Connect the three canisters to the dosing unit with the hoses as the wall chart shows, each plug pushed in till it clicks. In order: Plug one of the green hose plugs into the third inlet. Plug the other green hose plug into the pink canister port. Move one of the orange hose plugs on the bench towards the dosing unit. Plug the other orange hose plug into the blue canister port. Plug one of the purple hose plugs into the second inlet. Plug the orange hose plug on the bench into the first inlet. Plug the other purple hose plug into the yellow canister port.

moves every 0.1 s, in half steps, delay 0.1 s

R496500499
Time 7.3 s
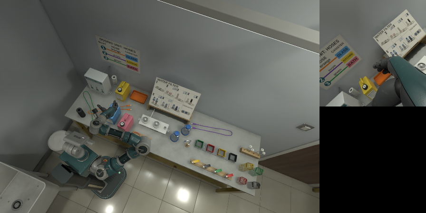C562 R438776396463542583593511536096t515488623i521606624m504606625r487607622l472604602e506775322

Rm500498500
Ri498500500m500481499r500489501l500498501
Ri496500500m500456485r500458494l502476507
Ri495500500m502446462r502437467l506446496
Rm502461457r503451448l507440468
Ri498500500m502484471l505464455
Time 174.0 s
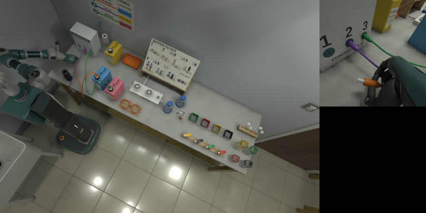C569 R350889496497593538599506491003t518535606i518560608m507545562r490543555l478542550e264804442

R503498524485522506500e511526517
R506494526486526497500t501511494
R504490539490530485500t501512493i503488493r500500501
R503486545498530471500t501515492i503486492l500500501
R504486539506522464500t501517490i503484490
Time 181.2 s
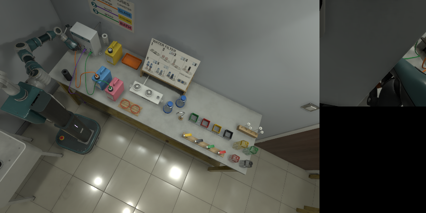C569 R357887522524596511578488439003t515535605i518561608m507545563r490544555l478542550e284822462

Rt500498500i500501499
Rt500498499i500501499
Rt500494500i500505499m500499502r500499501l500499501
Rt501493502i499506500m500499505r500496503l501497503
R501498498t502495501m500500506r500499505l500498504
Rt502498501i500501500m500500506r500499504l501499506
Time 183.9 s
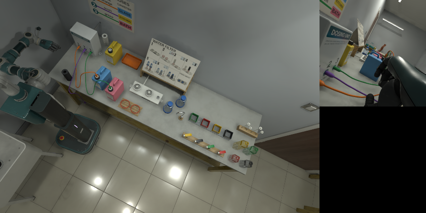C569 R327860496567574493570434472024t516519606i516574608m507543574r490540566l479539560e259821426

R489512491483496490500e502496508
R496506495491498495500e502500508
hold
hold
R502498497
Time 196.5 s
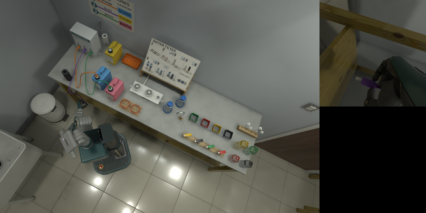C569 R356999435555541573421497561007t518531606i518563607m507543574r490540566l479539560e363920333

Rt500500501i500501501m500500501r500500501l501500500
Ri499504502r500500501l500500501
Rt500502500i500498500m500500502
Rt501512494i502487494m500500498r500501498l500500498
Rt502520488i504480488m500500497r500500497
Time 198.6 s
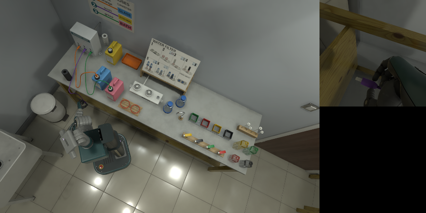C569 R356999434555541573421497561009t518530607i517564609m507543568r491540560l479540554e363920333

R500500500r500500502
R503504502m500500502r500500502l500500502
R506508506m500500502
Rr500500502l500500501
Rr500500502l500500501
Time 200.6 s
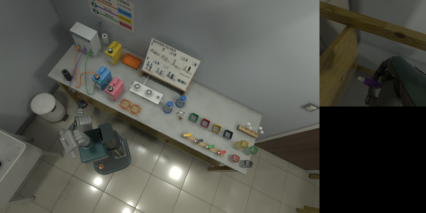C569 R357999435555541573421497561001t518535605i518559607m507543567r490540560l479540554e364921335

R484430475503504499500
R475410466503508499500m500501498r500501499l500501499
R468396459504510500500e418428434
R462386456505512498500e397400450
R462384456506514497500m500501499r500501499l500501499e393382466
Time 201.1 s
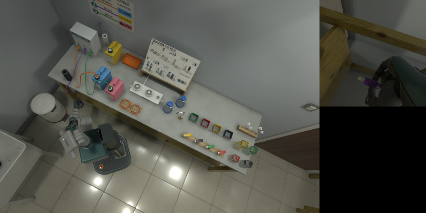C569 R350984427559539571424496565001t518535605i518559607m507544563r490541557l478541552e347905316

R463382459506516497500e401374480
R465380464505516498500e415372487
R469378469505518498500r499501499
R472376473505518498500
R475374479506518497500
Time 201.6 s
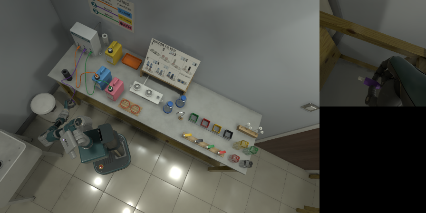C569 R341953417569535564434494575001t518535605i518559607m507545563r490542556l478542551e327873310

R478372486506516497500
R483372490505518498500
R487372495505516498500
R490370501504516497500
R494370506504514497500
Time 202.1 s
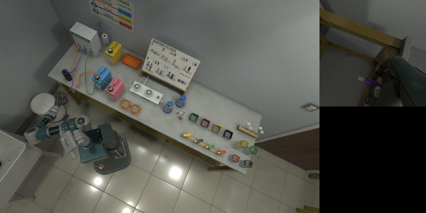C569 R337924414577532556444492582001t518535605i518559607m507545563r489543556l478542551e322849310

R499370511503512499500
R501370514503510499500e515394518
R505370519503508499500e521392523
R510372524501508498500
R512372527500506500500
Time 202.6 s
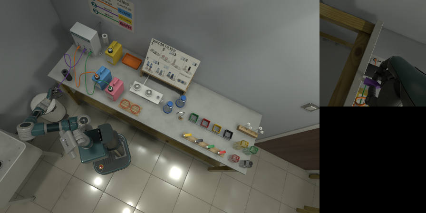C569 R337887417583530548453491588001t518535605i518559607m507545563r489543556l478542551e327814314

R515374531500504500500
R519376536500502500500
R522378539498502499500
R526378544498500499500e552420531
R529380546497498501500
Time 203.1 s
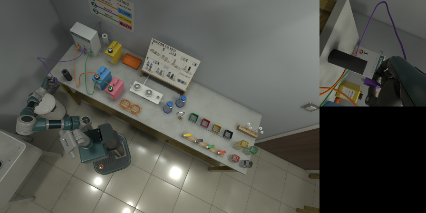C569 R340859425584531545455492589001t518535605i518559607m507545563r489543556l478542551e336797318

R534384551497498501500
R537388557497496501500
R540396563497496501500
R546404569496494500500
R547426567496494500500e551458556
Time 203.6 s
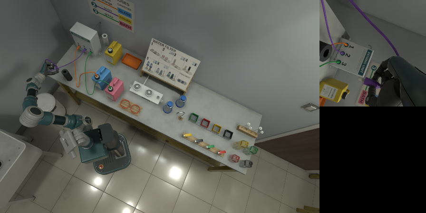C569 R349827441583533545453496588001t518535605i518559607m507545563r489543556l478542551e354776329

R542452560497494501500e533474548
R534480546e508494534
R524500531500496500500e494504524
R516506520e493506517
R510504508e494504510
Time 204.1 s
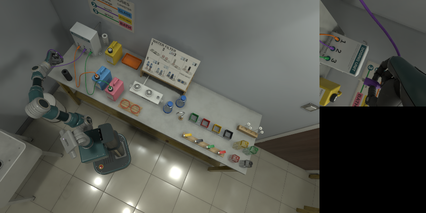C569 R358820455581535548450498586001t518535605i518559607m507545563r489543556l478542551e359773337

Re496502507
hold
hold
hold
hold
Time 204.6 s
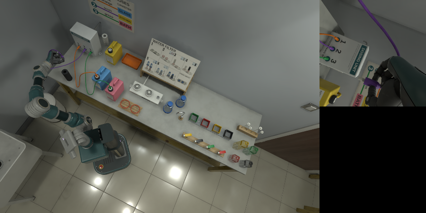C569 R359820455581534548450498586001t518535605i518559607m507545563r489543556l478542551e358773337

R505500498
hold
hold
hold
hold
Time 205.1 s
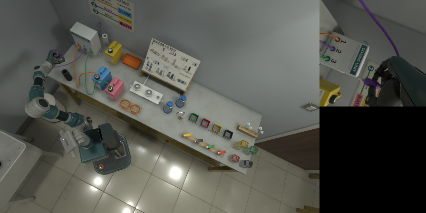C569 R359821455581534548450498586001t518535605i518559607m507545563r489543556l478542551e358773337

B500499498
B501497490
B502494476
B503490460
B504486446
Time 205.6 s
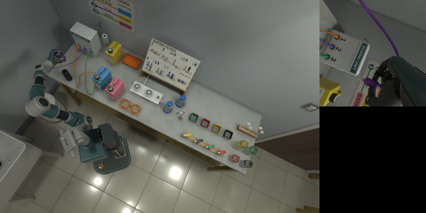C569 R364820459583534545453498588001t518535605i518559607m507545563r489543556l478542551e359773344

R504500500499500502500 B505482435
B505480428
B505480425
B505480425
R503496495 B505481428
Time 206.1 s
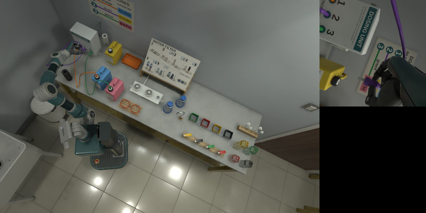C569 R400821479591535523476498597001t518535605i518559607m507545563r489543556l478542551e368773369

B504483435
B503486445
B503489458
B502493473
hold
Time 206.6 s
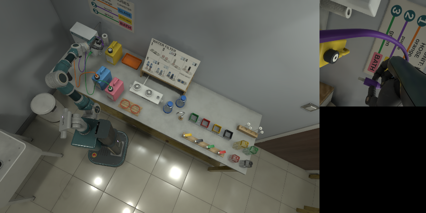C569 R433821488593535505496498600001t518535605i518559607m507545563r489543556l478542551e378773385

hold
hold
B500500499
R504504500
R508514502
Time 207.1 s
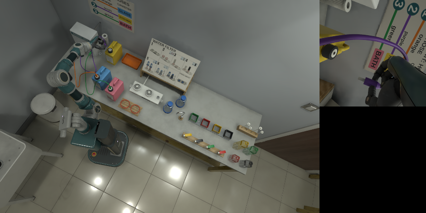C569 R434820488594535504497498600001t518535605i518559607m507545563r489543556l478542551e378773385

R511524501
R509530500
R505532498500498500500
R504530497
R502524497
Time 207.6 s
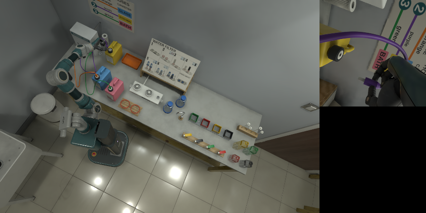C569 R436827489594535504496498600001t518535605i518559607m507545563r489543556l478542551e375776388

R502512497
R502504497
hold
hold
hold
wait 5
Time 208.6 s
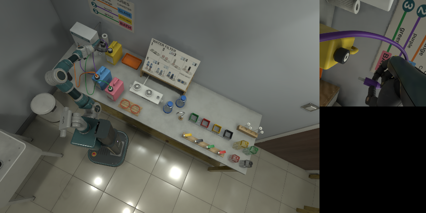C569 R436830489594535504496498600001t518535605i518559607m507545563r489543556l478542551e372778389

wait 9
R504504509
R505510524
R509520537501502503500
R508526543
R508532539
R507534529t503522486i505478486e501526544
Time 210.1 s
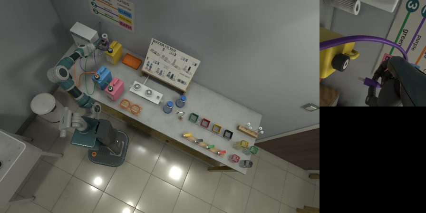C569 R437835497593536503497498600001t518535605i518559607m507545563r489543556l478542551e373782399

R506530515502500501500
R504522505
R503512499
R501504498
hold
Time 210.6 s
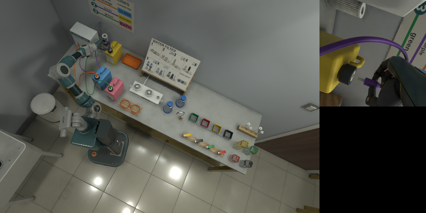C569 R438841501593536503497497600001t517535606i518559607m507545563r489543556l478542551e372785403

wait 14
R502500497
R502504497498500503500
R502508497499500506500
R503508499499500506500
R503508499
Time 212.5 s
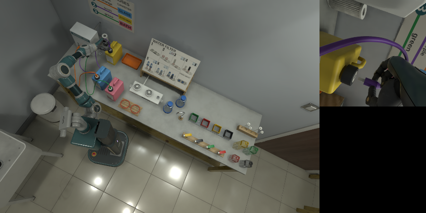C569 R438842501592538503497498600001t517535606i518559607m507545563r489543556l478542551e373785403

R501508498
R502508497
R502508497
R502508497
R502508497
